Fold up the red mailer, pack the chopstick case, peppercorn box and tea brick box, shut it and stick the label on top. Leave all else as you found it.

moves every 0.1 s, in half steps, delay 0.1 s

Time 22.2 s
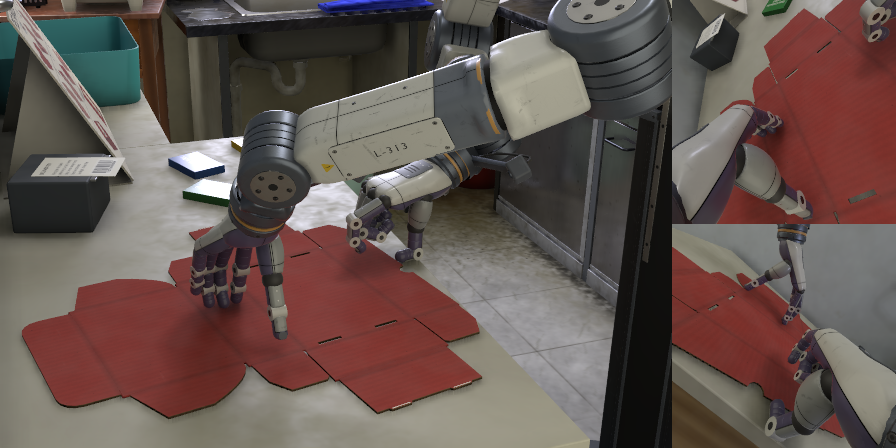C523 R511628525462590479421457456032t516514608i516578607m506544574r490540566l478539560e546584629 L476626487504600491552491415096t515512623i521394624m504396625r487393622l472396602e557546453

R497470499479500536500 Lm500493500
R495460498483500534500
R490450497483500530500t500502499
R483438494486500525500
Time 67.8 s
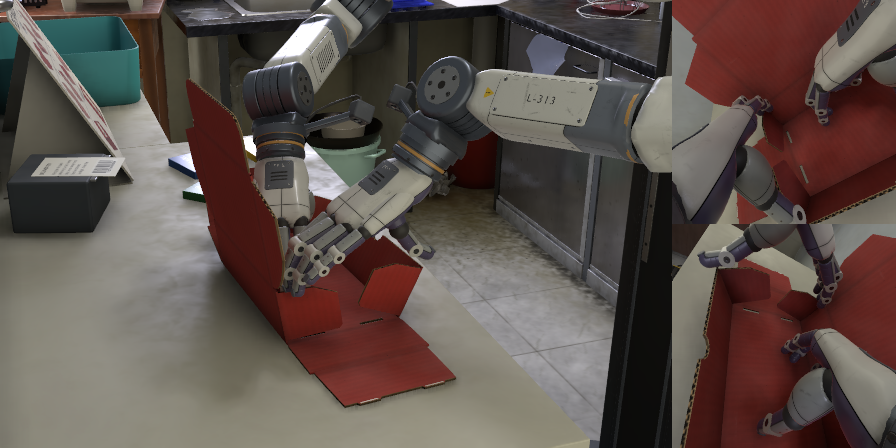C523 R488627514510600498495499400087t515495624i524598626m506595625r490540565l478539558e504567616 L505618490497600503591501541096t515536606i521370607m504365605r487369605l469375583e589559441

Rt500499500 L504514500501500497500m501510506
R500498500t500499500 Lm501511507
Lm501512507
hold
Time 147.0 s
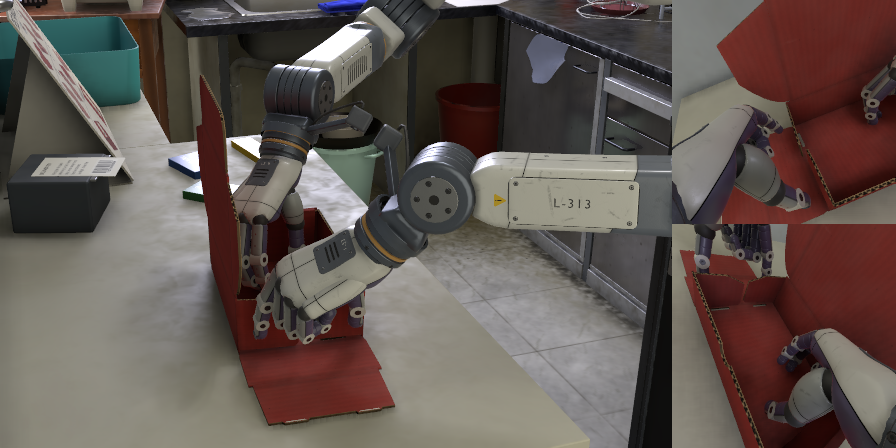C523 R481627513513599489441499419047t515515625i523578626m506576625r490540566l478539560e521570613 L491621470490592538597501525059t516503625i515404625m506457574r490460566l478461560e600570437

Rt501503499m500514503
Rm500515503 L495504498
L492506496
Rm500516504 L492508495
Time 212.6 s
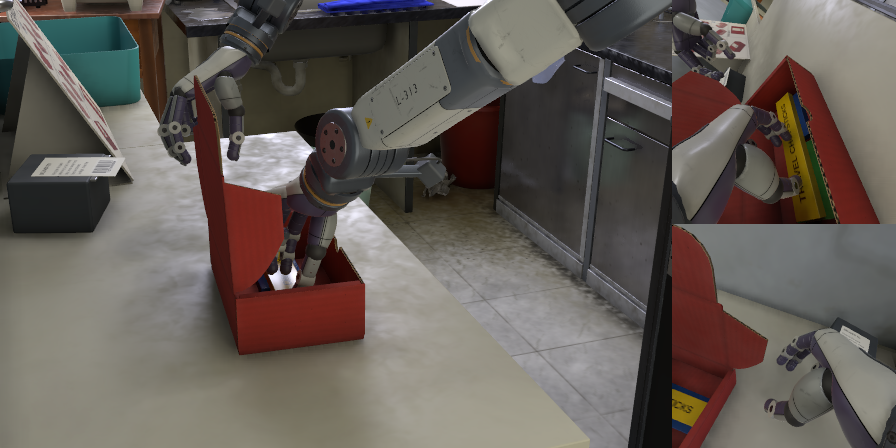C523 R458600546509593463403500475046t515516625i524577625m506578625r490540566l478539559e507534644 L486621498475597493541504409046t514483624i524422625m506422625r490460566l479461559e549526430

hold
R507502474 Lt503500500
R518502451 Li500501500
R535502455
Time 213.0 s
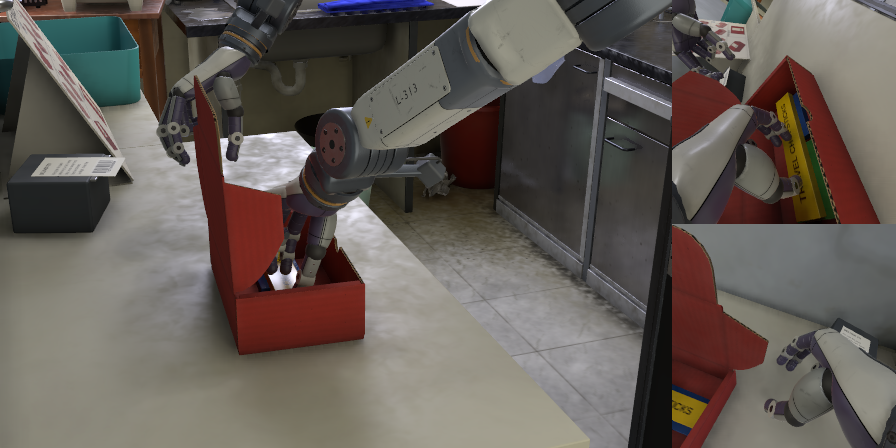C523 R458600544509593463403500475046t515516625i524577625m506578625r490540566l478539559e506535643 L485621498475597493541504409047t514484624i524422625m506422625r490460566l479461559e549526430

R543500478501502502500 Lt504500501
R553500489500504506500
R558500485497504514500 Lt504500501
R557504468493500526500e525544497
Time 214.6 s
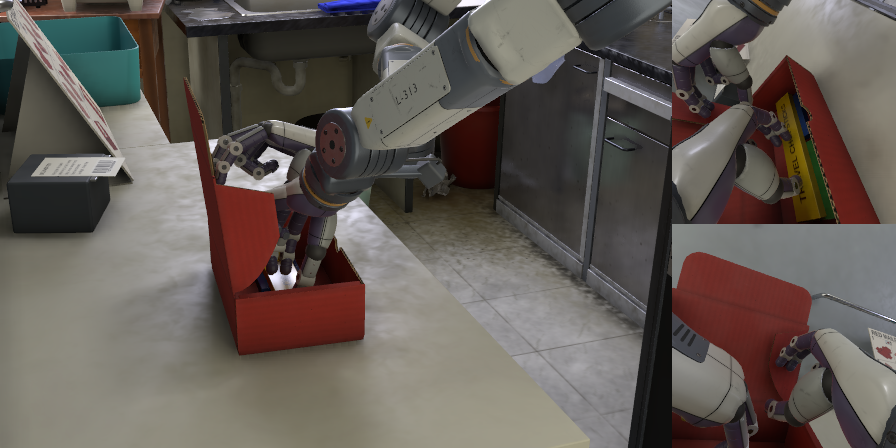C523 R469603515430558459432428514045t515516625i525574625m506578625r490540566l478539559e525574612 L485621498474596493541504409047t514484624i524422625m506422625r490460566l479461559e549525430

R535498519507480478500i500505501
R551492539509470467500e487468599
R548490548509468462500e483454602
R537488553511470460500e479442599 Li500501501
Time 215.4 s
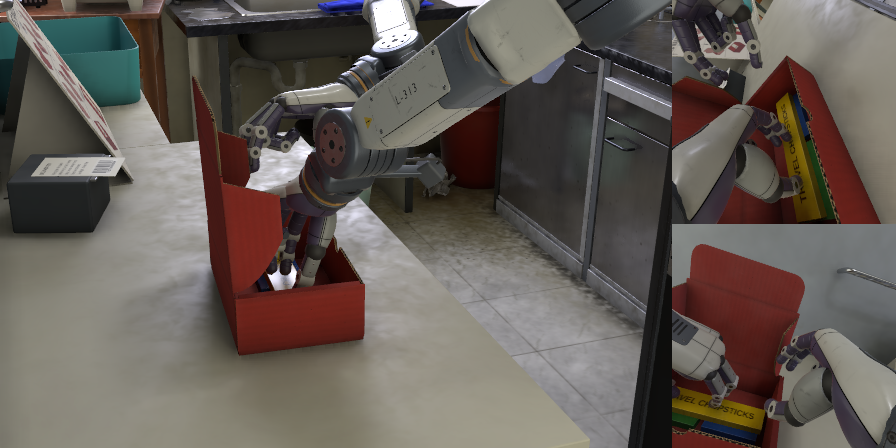C523 R481600528464580453412454489047t515516625i524579626m506578625r490540566l478539559e521559638 L485621498474596493540504409046t514484625i524423626m506422625r490460566l479461559e549525430

R501498525
Lt507499500
Li501499500
Li501499499
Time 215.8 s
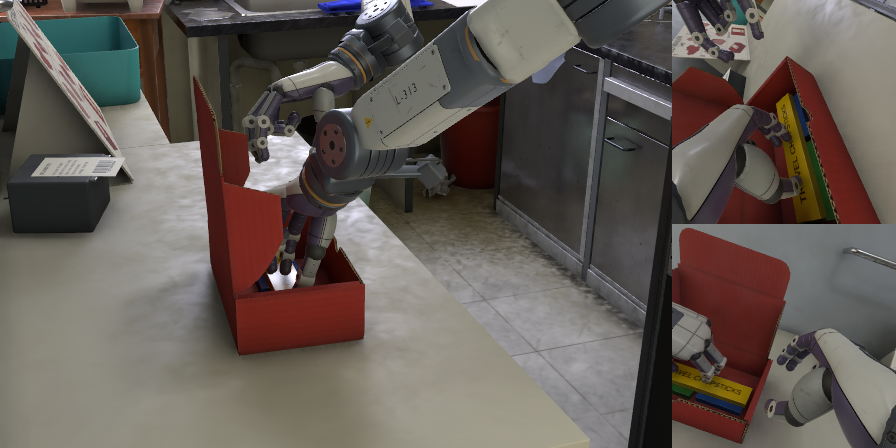C523 R483599538479587456407468481046t515516625i524577625m506578625r490540566l478539559e520552646 L485621498474596493540505409046t514484624i523423626m506422625r490460566l479461559e549525430

Rt500502499m500499500
R485478499509502501500t500511499i500489500m500489500
R466442500523506500500t500510499i500496500m500496499r500500499l501500499
R456414495532508501500t500504500i500496500m500496500r500500501l501500500e439458461
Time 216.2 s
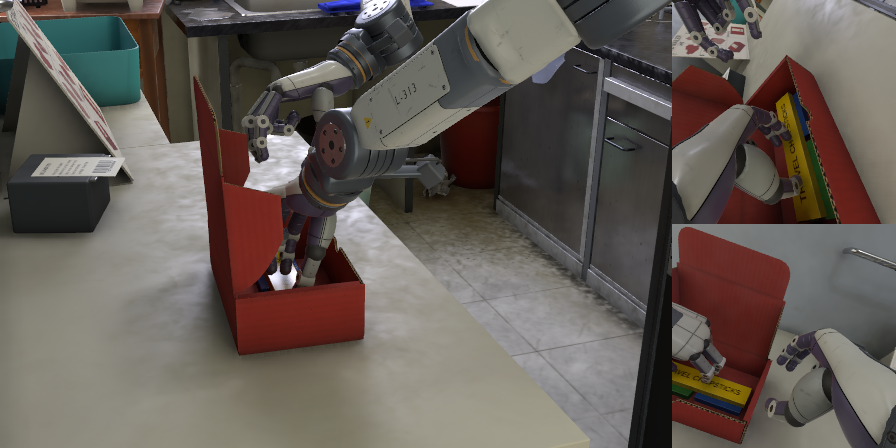C523 R483599538479587456407468481045t515517624i524577625m506577625r490540566l478539559e519551646 L485621498474596493540504409047t515484624i524423625m506422625r490460566l479461559e549525430

R454408491537508501500t500502500i500496500m500496500e433454450 L506518498
R456412480530508502500t500502500i500496500m500496500r500500501e435458439
R460416468524506502500i500496500m500496500
R465418451516504503500t500509498i499496499m500496498r500500499 Li499500501
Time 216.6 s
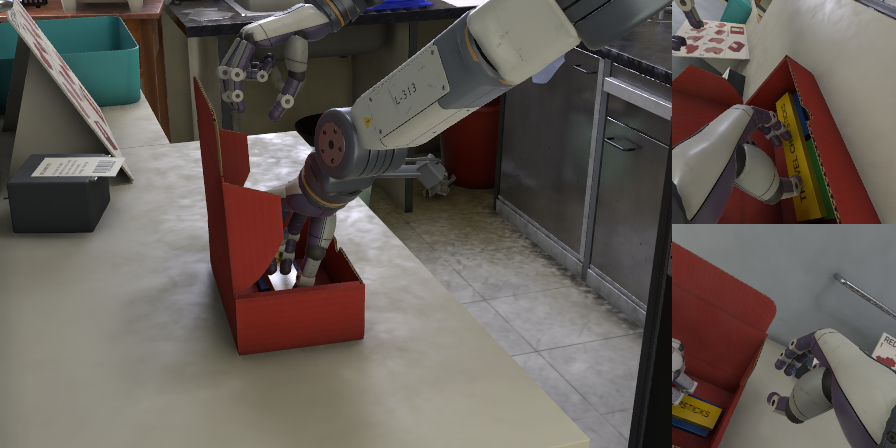C523 R474581537475595478406471480028t515525624i524568625m506568625r490540566l479539559e507543636 L485621498475596493540504409047t515484624i524422625m506422625r490460566l479461559e549525430

R471420438510500505500t502520494i499490497m500490496r500500497l500500498
R471428432508500505500t500503500i500498500m500498500r500500499l500499500 Lt507499501
R470436430507500506500t501507498i500496499m500496499r500501498l500500498e464466415
R466458421507500508500t499488504i501506502m500505503r500500502l500500501e471474410
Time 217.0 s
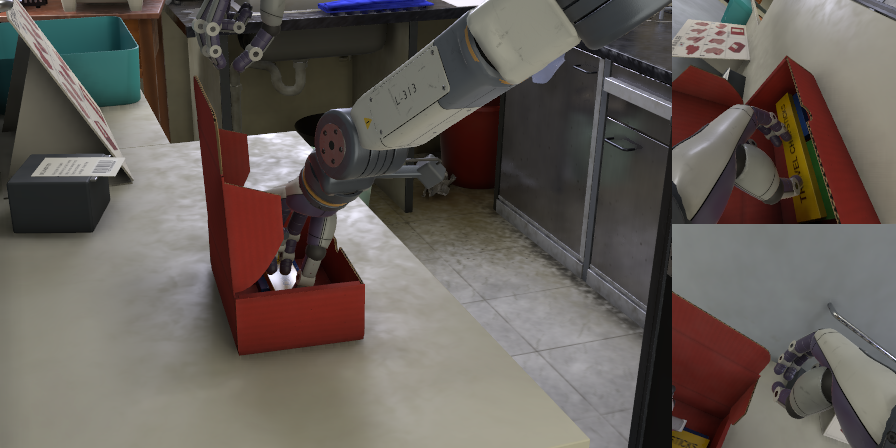C523 R469566528473595486407470478009t516538621i523561623m506562622r490540565l479539558e498538621 L485621498474596493540504409047t515484624i524423626m506422625r490460566l479461559e549525430

R462488414507500508500l500500501e480484407
R468508431505500507500e491496429
R482508464
R493504492m500501500
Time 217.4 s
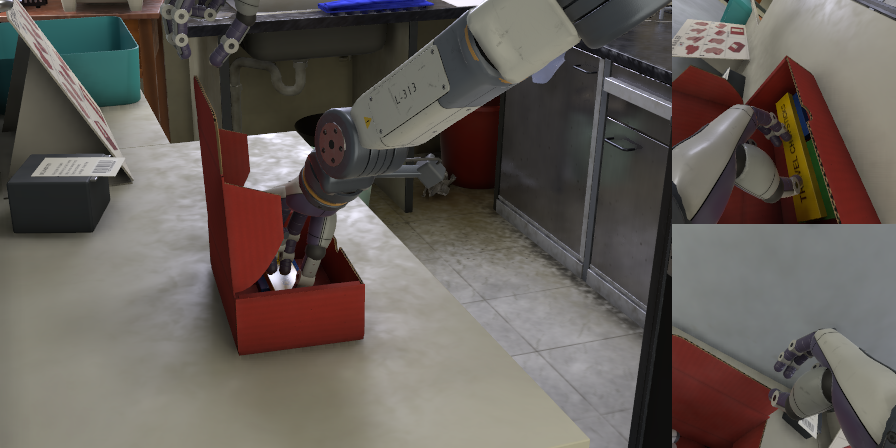C523 R462559512468594491408467477021t515529624i524566625m506565625r490540566l479539559e494534604 L485621498474596493540504409046t515483625i523423626m506422625r490460566l479461559e549525430

R496502501 Lt507500500
Li501501499
Lt507500500
Rt500502500i500499500m500499500
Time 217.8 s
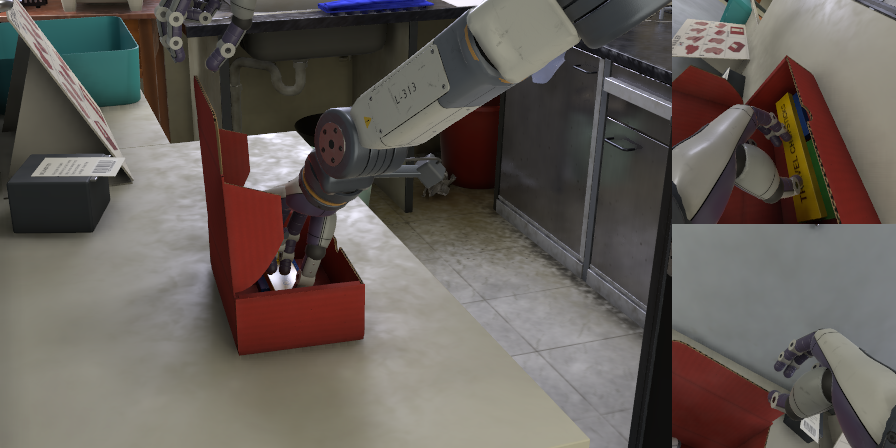C523 R461560510467594491409466477024t515527625i524567625m506566625r490540566l479539559e494534603 L485621498474596493540504409046t515484624i523423626m506422625r490460566l479461559e549525430

R497512499t500506500i500495500m500495500
R500528500
R500540500t500506500i500495500m500495500
R500544500t500505500i500495500m500495500 Li500499500
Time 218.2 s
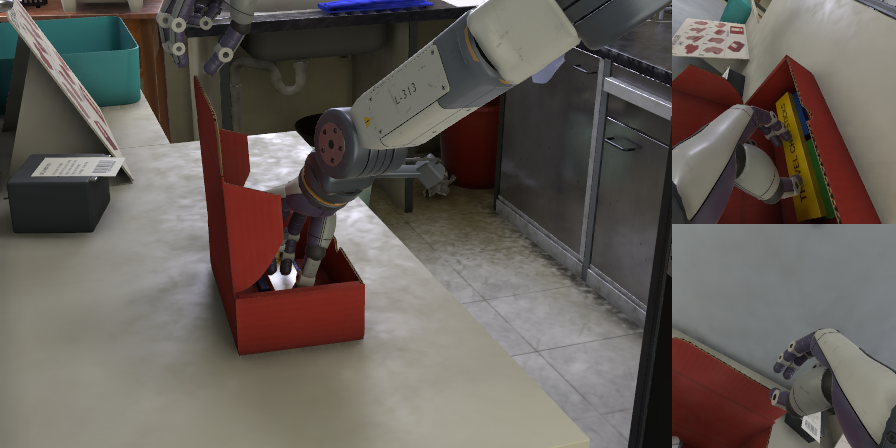C523 R461561510467594491409466477018t515531625i524564625m506564625r490540566l479539559e494535603 L485621498475596493540504409046t515483624i524423625m506422625r490460566l479461559e549525430

R499534498t500505500i500495500m500495500
R499518498t500505500i500495500m500495500 Li500499501
R497506499t499505500i500494500m500495500
Rt499506500i500494500m500495500
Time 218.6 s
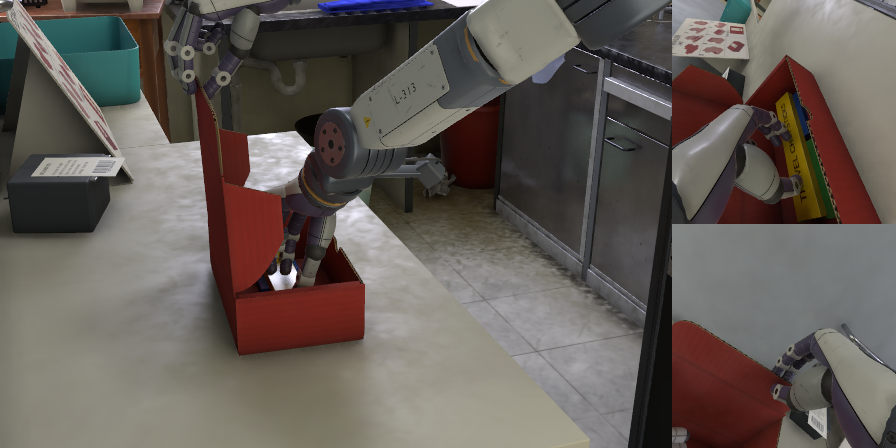C523 R462568510467594491409466477005t516537625i524557626m506557626r490540566l479539559e495538604 L485621498475596492540504409046t515483624i524423625m506422625r490460566l479461559e549525430

Rt500502500m500499500
Rt502516494i498493497m499493496r500500498l500500499
Rt504529486i496487493m499487492r500500497l501500497 Li500498500
R497502499501500502500t505537479i495483491m499483490 Lt507501500
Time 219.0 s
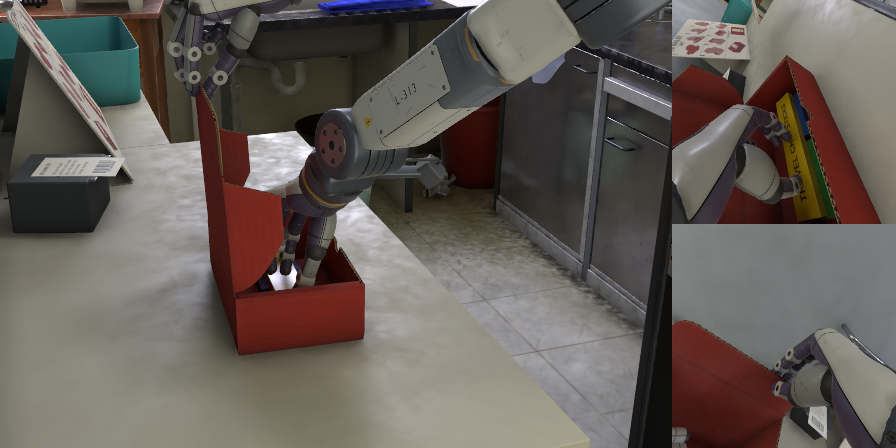C523 R462568510467594491409466477000t515539625i525554626m506555626r490540566l479539559e496538604 L485621498474596493540504409046t515483624i524424626m506422625r490460566l479461559e549525430

R504502500499500513500t505535481m499483490r500500497 Lt507501501
R517504505493502533500i496481491m499482489r500500497l501500497e507514508
R529506509490502547500e511524513
R533510509487500552500r500500497e514530510
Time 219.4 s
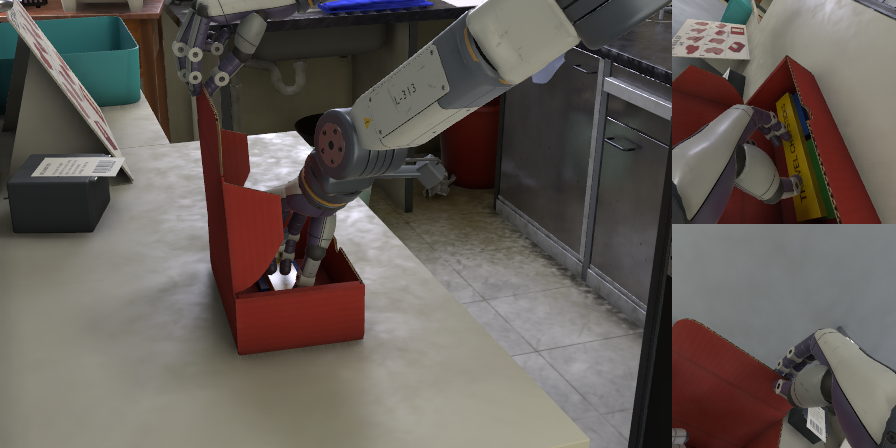C523 R463569510462592491411460477000t515542624i522555625m505555625r490540563l479539557e496540604 L485621498474596493540504409046t515483624i524423625m506422625r490460566l479461559e549525430

R534514511488500554500r500500497l500500498e519536506
R534518511488500554500e520536501
R534524511488500549500e521536494 Lt506502500
R531530510490502547500t506533482m500481489r499501498l500501499e522536490
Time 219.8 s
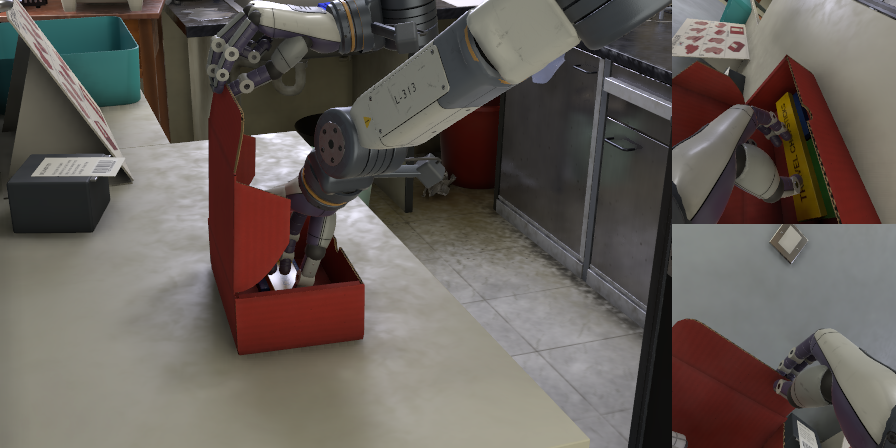C523 R470570512429568482434427483000t514543624i520555626m504555626r491540559l479539553e499546606 L485621498475596493540504409046t515483625i524422625m506422625r490460566l479461559e549525430

R527540509492502535500e521536488
R524550508495500521500t505532483i499478490m500480488l500501499e520534490
R517560505499500509500e519530493 Lt506502501i500500501
R507568502501500504500t504529485m498478487r500501499l500501499e521528492
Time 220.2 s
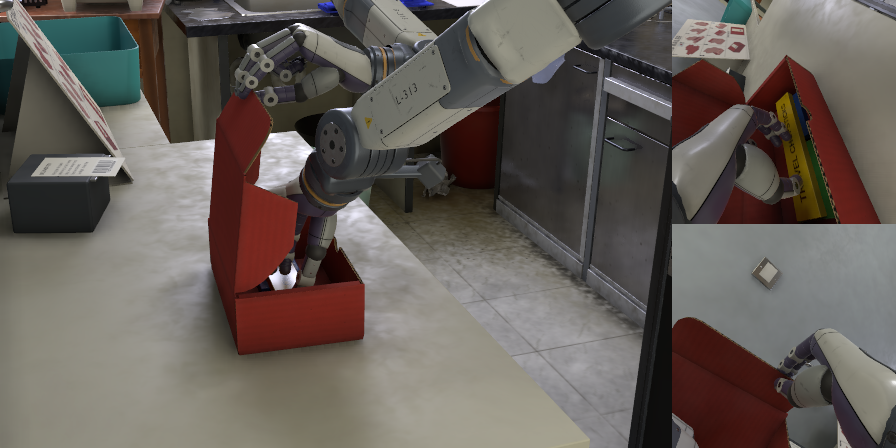C523 R475573513415548478453412489000t514545623i520557626m507556626r490540557l479540552e503553604 L485621498474596493540504409046t515483624i524422625m506422625r490460566l479461559e549525430

R498556501
R496534500502500499500t504533482i496482491m499481489r500502499l500501499 Li500499500
hold
Li500499499
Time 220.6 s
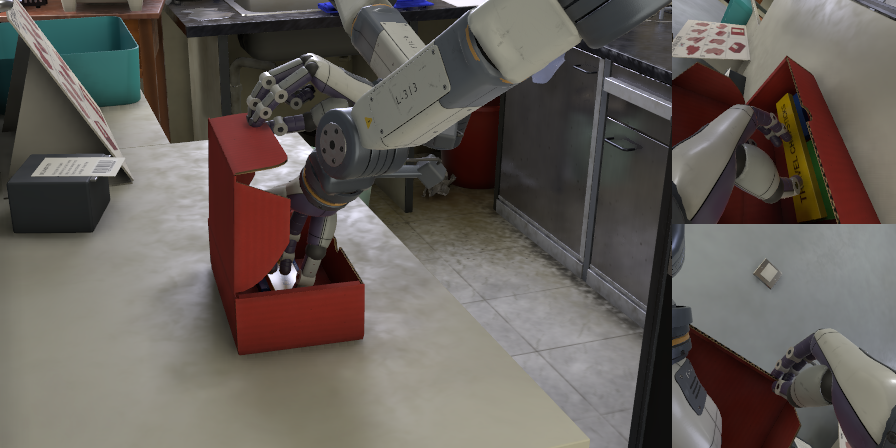C523 R478581514413543478458410490000t515541625i523554625m506555625r490541556l478541551e506556603 L485621498474596493540504409046t515484625i523423626m506422625r490460566l479461559e549525430

hold
R493518498t503526488i500486494m499486493 Lt507502500
R491520499t501508498i500496499m500496499 Li501500500
R492524501502502495500t500499500i500501500m500501500
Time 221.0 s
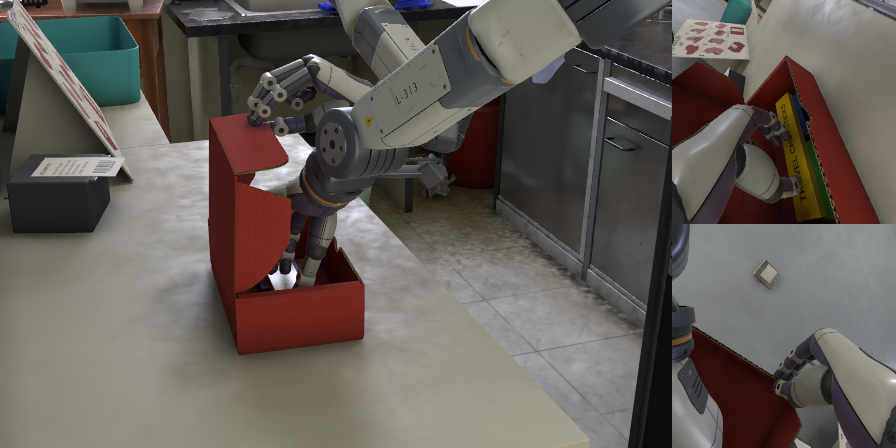C523 R478581514412543477459410490000t514541625i520554625m505555625r490542556l478541551e506557603 L485621498474596493540504409046t515483624i523422625m506422625r490460566l479461559e549525430

R492524501t501497500i499503500m501503500
R494522500501500497500t500495499i499505499m500505499 Li500501500
R492518501t501483498i501515499m500515499r500498503l501498503 Lt507502501
R492520503500500500500t501485499i502516499m501516499r500498506l501498505
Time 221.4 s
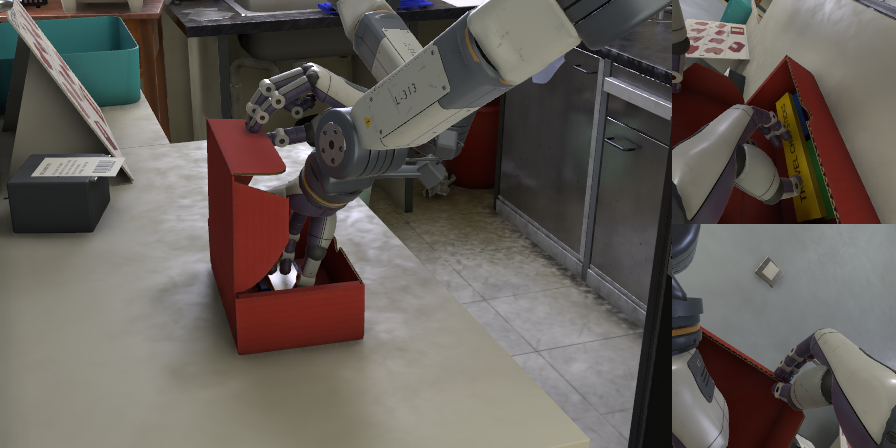C523 R478584514413543478458410489007t514538625i519559625m506560625r490542556l478541551e507558602 L485621498474596493540504409047t515484624i524422625m506422625r490460566l479461559e549525430

R489534500500502504500t501490500i502515499m501514500r500498505l500499504
R486548497500502511500i503508500m501507500l500500502
R472554493499500513500i503503500r500500502l500501503e514518474
R460550491497500516500i503498500m500498500r500500502
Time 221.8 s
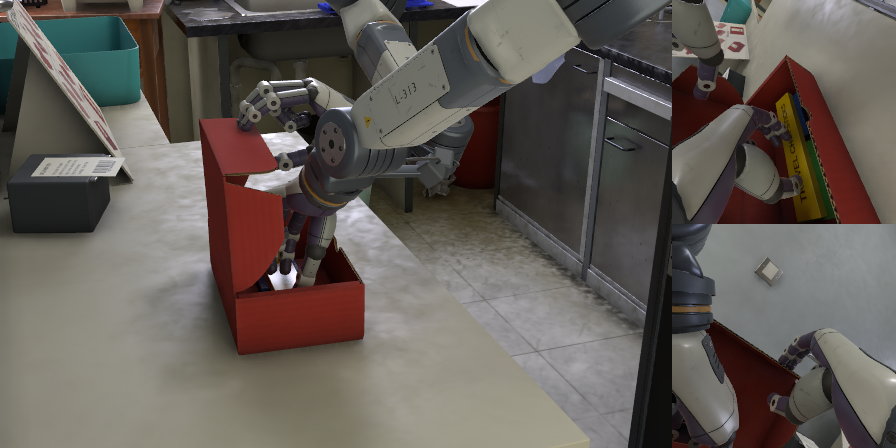C523 R477588514411539478462408491040t515524624i522579624m507579625r490540561l478540555e509560601 L485621498474596493540504409047t515484624i524423625m506422625r490460566l479461559e549525430

R455544489497500514500i503496500m500495500r500500502e520522473 Li500500501
R460540491498500511500i502494500m500492500r500500502l500500502e527526481
R472528493i501494500m500490500r500500502e519518489
R489512498501500497500i500494500m499489499r500500502
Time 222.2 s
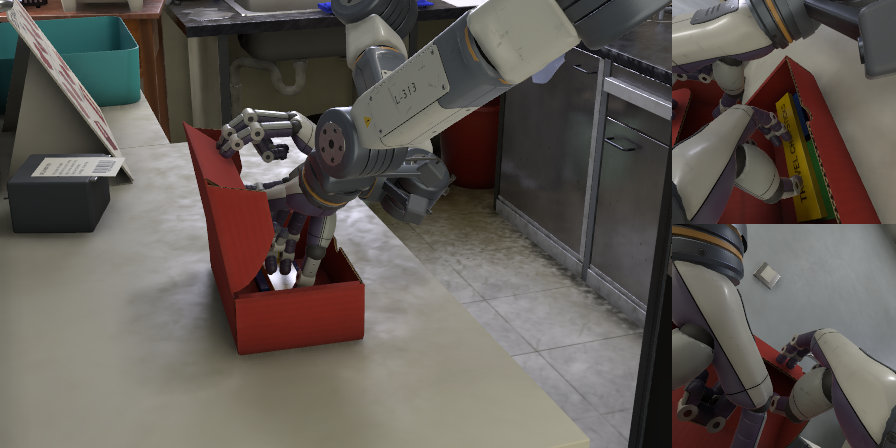C523 R470595513407528476473404493040t515524624i526577625m507580625r490540564l478540558e513564596 L485621498474596493540504409046t515484624i524423626m506422625r490460566l479461559e549525430

R517484505504502482500i499496501m499489499l501499501
R538458509508502469500i498496501m499490499
R540438511511500460500m500493499
R529430509511500460500e472468540 Li501499499
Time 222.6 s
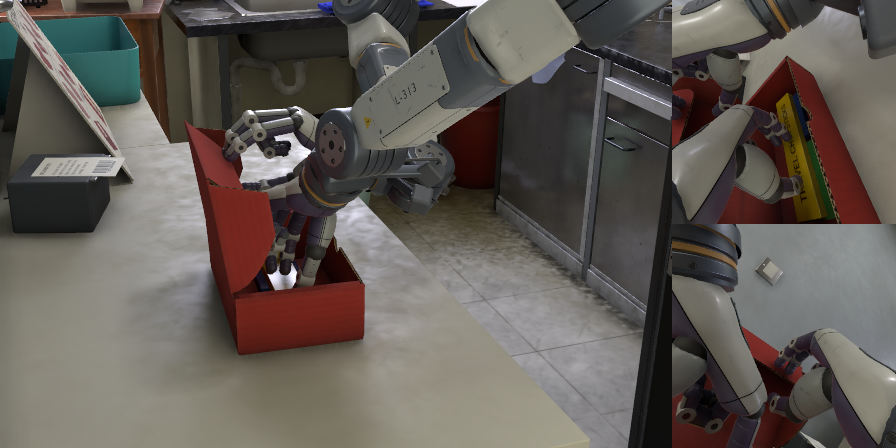C523 R473593513410537477464407492032t515524624i525571626m506570625r490540566l479539560e512563600 L485621498474596493540504409046t515484624i524423626m506422625r490460566l479461559e549525430

R510422503511500460500e467460527
R497424499508500465500m500501500e470462517
R494450496504500477500m500503501
R499482496503500490500 Li499500500
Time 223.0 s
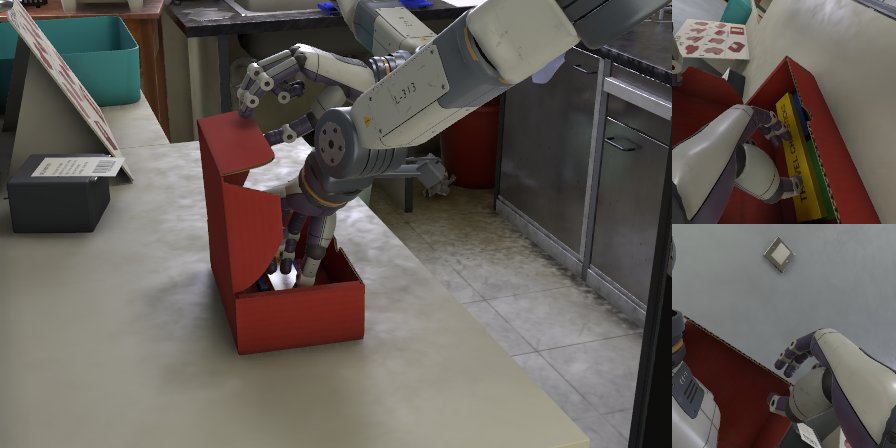C523 R477578515423561481441421485029t515524624i524569626m506566624r490540566l479539560e506556607 L485621498475596493540504409047t515484624i524422625m506422625r490460566l479461559e549525430

R497500499
hold
hold
hold
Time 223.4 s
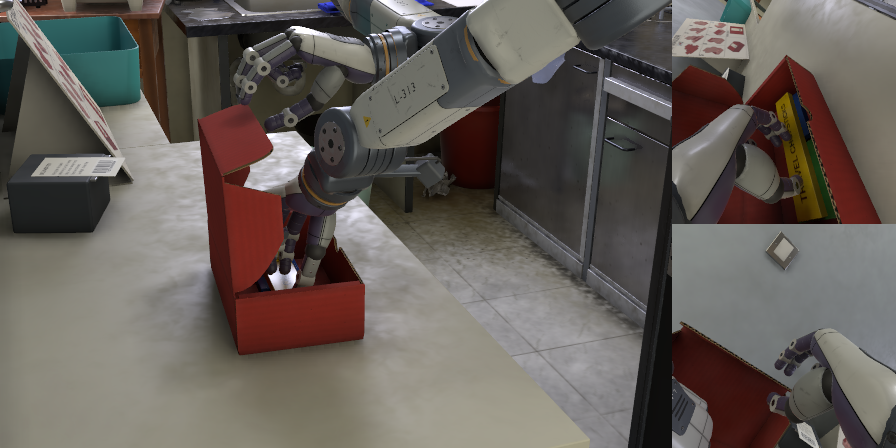C523 R478576515426564482438423484030t515524624i524569626m506569625r490540566l479539560e505555607 L485621498475596492540503409047t515484624i524422625m506422625r490460566l479461559e549525430

R495490474495498481500t500495500i500505500m500505500 L520482497504496499500t506510500i500493500m500493500
R495476451489496459500 L535448498506490498500t506513499i500491500m500491500
R497466435488494449500e486484462 L545432496511472502500t501511499
R500466438489492448500 L554446491514454503500t495503500
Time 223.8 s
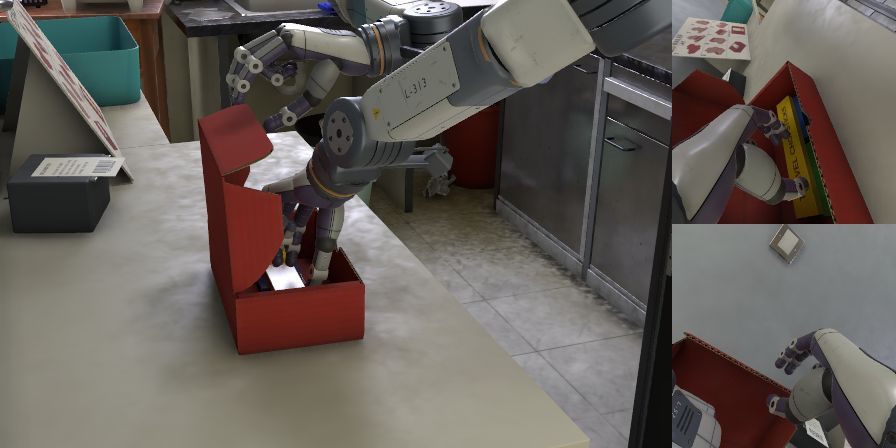C523 R477574510435573479428432486037t515521624i524573626m506573625r490540566l479539560e505555605 L488616498476597493543504410060t521491625i523417625m506417625r490460566l479461559e554526426

R496468442489494448500 L551462483518442502500t494498500
R488476449491494448500 L540470476521440499500
R471494462498492449500 L529482470525442493500t498498500
R457508477506488449500e484472485 L521490464529446487500
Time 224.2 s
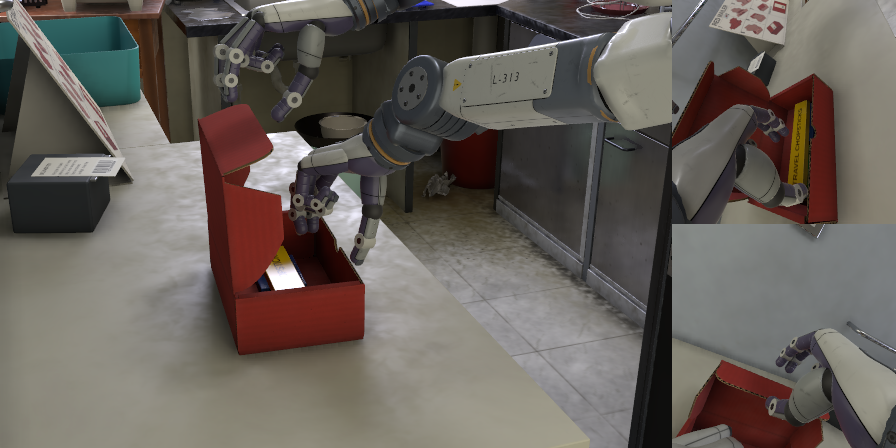C523 R477569498465589471409460486040t515519624i524574626m506574625r490540566l479539560e503552597 L498607495477597496571514431065t516493624i523414625m506413625r490460566l479461559e575538419

R448518487509488450500e481468488 L513498461532448484500
R452518490510488453500 L511500460536450482500
R468514495506492470500 L510502458536450482500
L510502458536450482500
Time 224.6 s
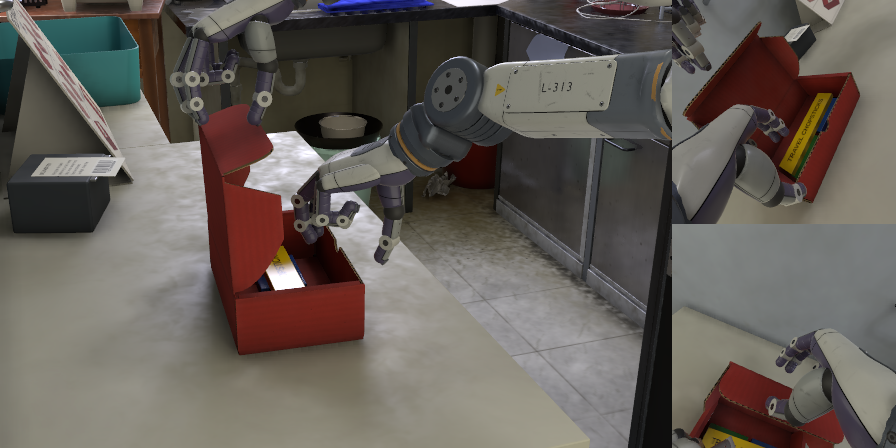C523 R470572494500597476403494477040t515519624i524574626m506574625r490540566l479539560e500546593 L502606489486598511592517465065t515493624i523414625m506413625r490460566l479461559e587542417

L510504458536450482500
R501500502500500500500 L511502460536450482500e537492491
L510504458536450482500
L504504458534452483500
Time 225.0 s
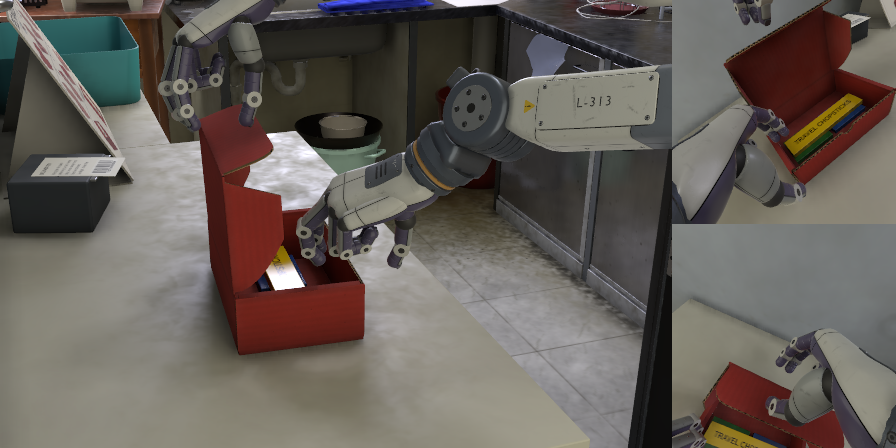C523 R468572494506597476403500476040t515519624i524574626m506574625r490540566l479539560e499546592 L505606481490594532600509503065t515493624i523414625m506413625r490460566l479461559e596541415

L481510466527464486500
L455512476518476491500
L443518496509488495500
L446524509
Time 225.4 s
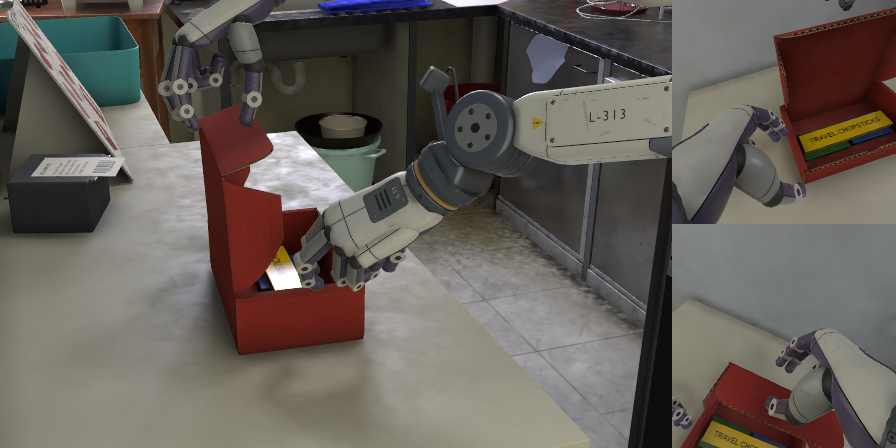C523 R468572494506597477403500476040t515519624i524574626m506574625r490540566l479539560e499546592 L501608475488587547596497529065t515493624i523414625m506413625r490460566l479461559e598542415

L466524513
L488522507
L501520502501500502500
R502500499 L504524499
